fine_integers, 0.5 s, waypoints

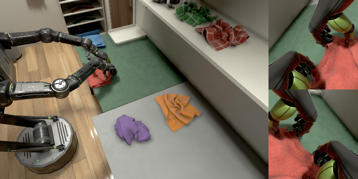R 681 -58 843, -2 -1 -100, 91 42 -3, 37, tips 15 21 124, 21 73 125, 4 73 125, -13 73 122, -28 75 109. L 677 57 846, -3 1 -100, -91 42 3, 37, tips 15 -21 124, 21 -72 126, 4 -73 125, -12 -73 122, -27 -75 109. Base. Camera 438 -1016 1803, 28 59 -76, 90 -43 0
68100,-5767,84335,-16890,-26318,336,3675,1540,2097,12430,2117,7275,12527,401,7269,12548,-1282,7300,12151,-2763,7493,10927,67722,5680,84610,16796,-26337,-404,3685,1482,-2080,12409,2090,-7249,12580,390,-7282,12518,-1205,-7274,12195,-2718,-7478,10887,0,0,0

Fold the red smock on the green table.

70752,-5846,85256,-17280,-26907,-1433,3672,1529,2112,12430,2116,7260,12526,364,7296,12526,-1279,7306,12147,-2723,7511,10883,70793,5757,85445,17191,-26977,1347,3661,1468,-2097,12408,2090,-7242,12582,387,-7265,12515,-1202,-7288,12196,-2708,-7485,10884,2,4,0
